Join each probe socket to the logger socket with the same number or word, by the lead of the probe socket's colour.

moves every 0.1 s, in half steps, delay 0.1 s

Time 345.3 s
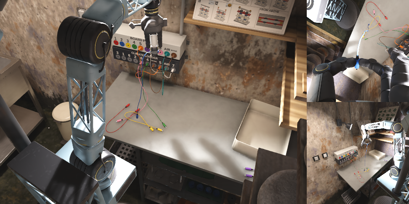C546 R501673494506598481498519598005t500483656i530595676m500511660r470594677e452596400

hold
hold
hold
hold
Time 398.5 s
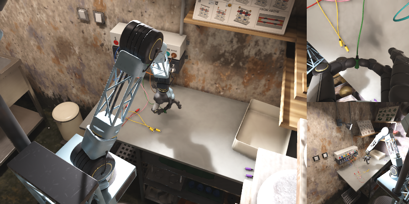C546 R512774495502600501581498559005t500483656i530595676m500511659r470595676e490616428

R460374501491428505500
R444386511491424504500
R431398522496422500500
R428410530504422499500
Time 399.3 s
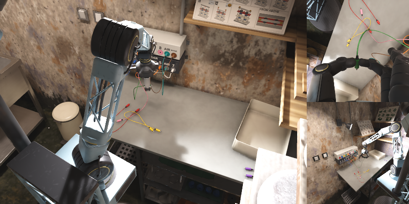C546 R488732504501600505487495599005t500483656i530595676m500511659r470594676e472601405

R427452578535434512500e517502478
R430464585541440518500e551514482
R437474587546446525500e583526487
R445480584550454528500e604538496
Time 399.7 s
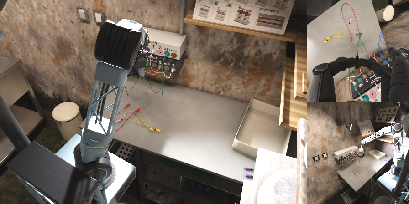C546 R472723521485595527446469578005t500483656i530595676m500511659r470594676e475601401

R456488573544464530500e611548504
R465494559535472529500e613558510
R471496552531476529500e615568515
R474498549529478530500e617578519
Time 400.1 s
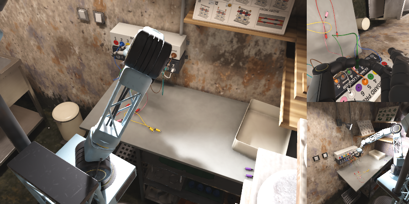C546 R462720535459580544438440550005t500483656i530595676m500511659r470594676e495610402

R473500547527480530500e615586526
R474502544523480532500e609594531
R476502544523480532500e601600538
R488512556519484527500e581600554
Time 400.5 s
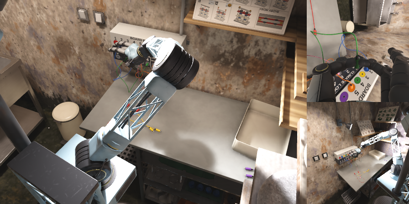C546 R456719545437561549446421529005t500483656i530595676m500511659r470594676e517626407

R510528580511490517500e555590575
R525534591505496509500e529574581
R530528587e511554573
R528516566e500536556
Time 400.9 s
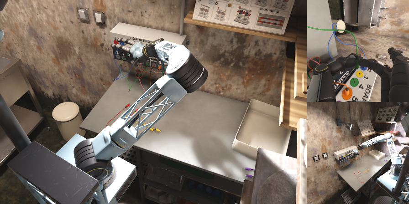C546 R458724561428550548453414519005t500483656i530595676m500511659r470594676e528644421

R521508550e496522540
R513504534e497514525
R506500515e497504510
hold
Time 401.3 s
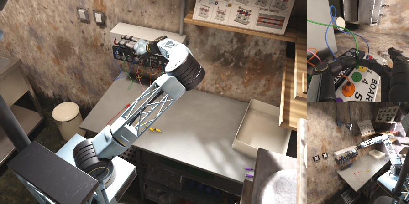C546 R462726571428550548454414519005t500483656i530595676m500511659r470594676e528650430

hold
hold
R508498514
R513494527
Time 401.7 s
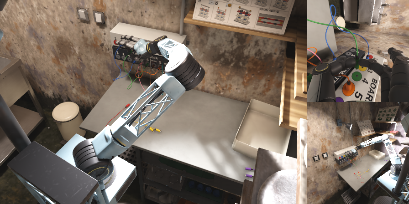C546 R462726571428550549453414519005t500483656i530595676m500511659r470594676e528649430

R514496535t500517490m500472481
R508498531
R505500524
R503502518
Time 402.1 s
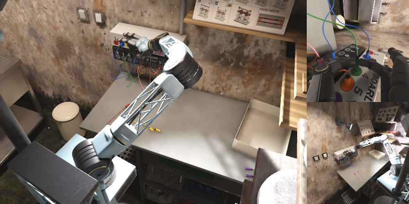C546 R464725578428550549454414519004t500483656i530595676m500511659r470594676e527652435

R501504513
R500502511
R498504511
R498504511
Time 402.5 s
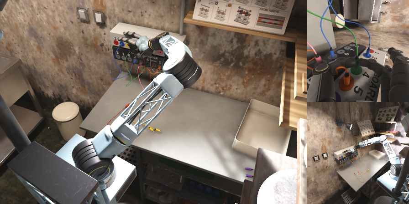C546 R465725580428549549454413519004t500483656i530595676m500511659r470596675e527653437

R499502509
R501500508
R505500509502502499500
R509498507502504499500
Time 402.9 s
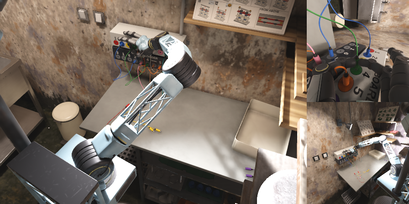C546 R464726582428549549454413519004t500483656i530595676m500511659r470597675e526654439

R511496506501506497500
R511496506501506497500
R509496507
R510496509t500518490m500472480r500498501
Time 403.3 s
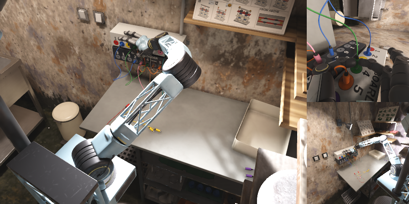C546 R465725582430549552453414519004t500483656i530595676m500511659r470596675e526653437

hold
hold
R504498505
R500498500500500500500r500499501
R500498500t500513493i500508496m500480486r500507497
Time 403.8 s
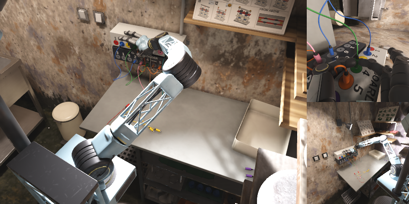C546 R465725582430549552454414519004t500483657i530595676m500511660r470596675e526653437

Rt500503498i500519489m500496495r500509495
Rt500495501i500523486m500508500r500522487
Rt500494501i500520487m500510500r500520487
Rt500494501i500513490m500510500r500518487
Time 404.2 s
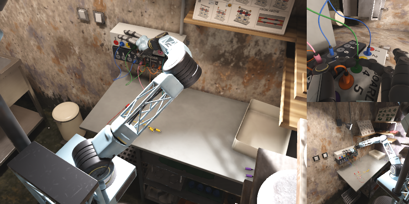C546 R465725582430549552454414519008t500482657i530610668m500513659r470606671e527653437

Rt500495501i500509493m500506501r500510492
Rm500502501
Rm500499500
Rm500499500
